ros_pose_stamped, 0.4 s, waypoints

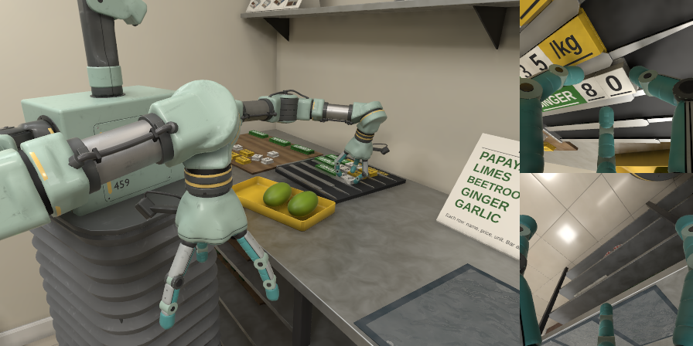R 440 -110 188, 0 0 -100, 0 100 0, 142, tips 0 -82 147, 71 41 147, -71 41 147. L 235 749 46, -29 11 -95, 90 -32 -31, 54, tips 0 35 147, 30 -17 146, -30 -17 146. Base. Camera 764 -405 523, -59 72 -36, 78 63 0
right_pose: {position: {x: 0.4405, y: -0.1098, z: 0.1880}, orientation: {x: -0.001, y: -1.000, z: 0.000, w: 0.001}}
right_gripper: {position: 0.1421}
right_thumb: {thumb_x: 0.0000, thumb_y: -0.0818, thumb_z: 0.1467}
right_index: {index_x: 0.0707, index_y: 0.0408, index_z: 0.1467}
right_middle: {middle_x: -0.0707, middle_y: 0.0408, middle_z: 0.1467}
left_pose: {position: {x: 0.2351, y: 0.7488, z: 0.0462}, orientation: {x: -0.808, y: -0.568, z: 0.087, w: 0.130}}
left_gripper: {position: 0.0538}
left_thumb: {thumb_x: 0.0000, thumb_y: 0.0352, thumb_z: 0.1468}
left_index: {index_x: 0.0304, index_y: -0.0171, index_z: 0.1463}
left_middle: {middle_x: -0.0300, middle_y: -0.0172, middle_z: 0.1463}
base: {forward: 0.0000, left: 0.0000, turn_left: 0.000}

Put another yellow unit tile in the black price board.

right_pose: {position: {x: 0.4405, y: -0.1104, z: 0.1880}, orientation: {x: -0.001, y: -1.000, z: -0.001, w: 0.001}}
left_pose: {position: {x: 0.2340, y: 0.7447, z: 0.0768}, orientation: {x: -0.795, y: -0.598, z: 0.055, w: 0.084}}
left_gripper: {position: 0.0532}
left_thumb: {thumb_x: 0.0000, thumb_y: 0.0350, thumb_z: 0.1468}
left_index: {index_x: 0.0298, index_y: -0.0173, index_z: 0.1462}
left_middle: {middle_x: -0.0301, middle_y: -0.0173, middle_z: 0.1463}
base: {forward: 0.0000, left: 0.0000, turn_left: 0.001}
